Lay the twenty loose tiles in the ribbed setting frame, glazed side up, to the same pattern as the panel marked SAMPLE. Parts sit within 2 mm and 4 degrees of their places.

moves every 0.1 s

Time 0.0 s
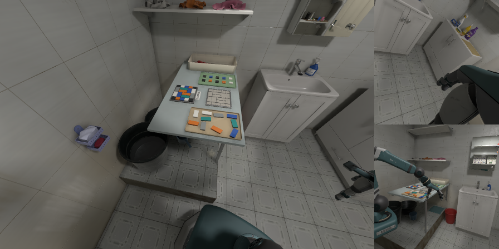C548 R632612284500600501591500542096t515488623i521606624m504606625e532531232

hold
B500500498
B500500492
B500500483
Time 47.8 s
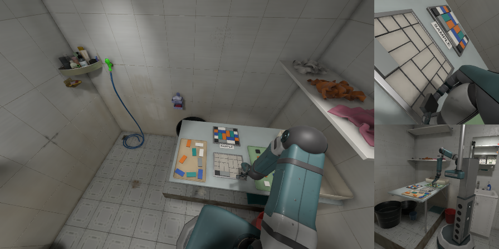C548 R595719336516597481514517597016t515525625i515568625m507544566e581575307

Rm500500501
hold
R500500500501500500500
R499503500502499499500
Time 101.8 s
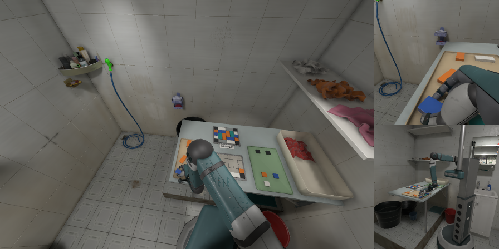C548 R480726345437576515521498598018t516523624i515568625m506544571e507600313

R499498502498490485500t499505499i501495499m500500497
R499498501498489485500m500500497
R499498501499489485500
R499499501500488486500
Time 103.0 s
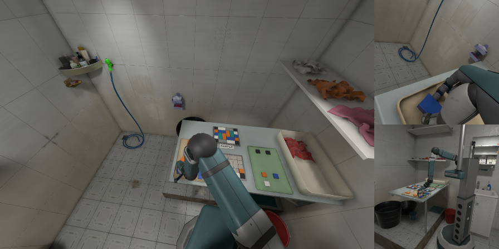C548 R481725345489599498463498593017t515524624i515568625m507544568e507587309

R499499499505485490500
R500500499505485490500
R500500499505486491500
R499500499505488493500
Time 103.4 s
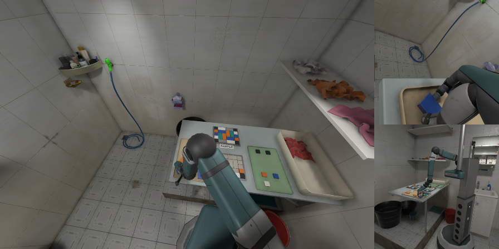C548 R481725346503600505444498583017t515524624i515568625m507544568e507586308

R500499499504490494500
R500493499
R501487500501499499500
R507483500
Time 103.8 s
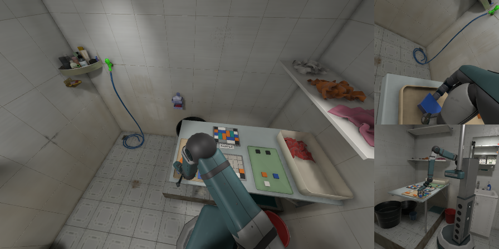C548 R482723345508599509436498577017t515524624i515568625m507544568e507584307

R516483500500502499500
R529485501499504498500
R540487501498506497500
R546491501498507496500
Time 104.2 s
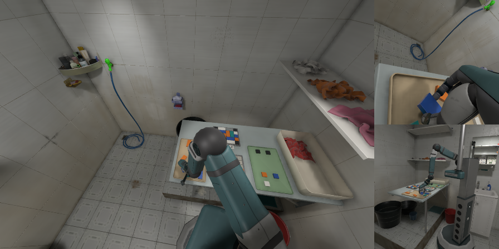C548 R493716345511599507441501580017t515524624i515568625m507544568e514576307

R549494502498507496500t501505499
R550496502498508496500
R551497503498508496500t501506499i500494499
R552498502498508496500t501507499m500500499
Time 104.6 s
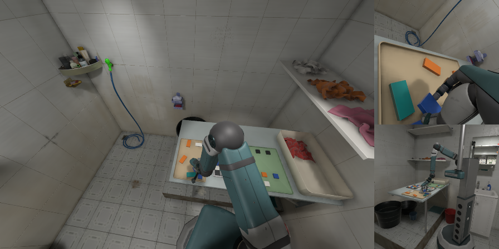C548 R514714346517599503450506586017t516524624i515568625m507544568e526572310

R552498502497509497500i500493499
R552499502497510497500m500500498
R552500503497509497500
R552500502497509497500i501493498
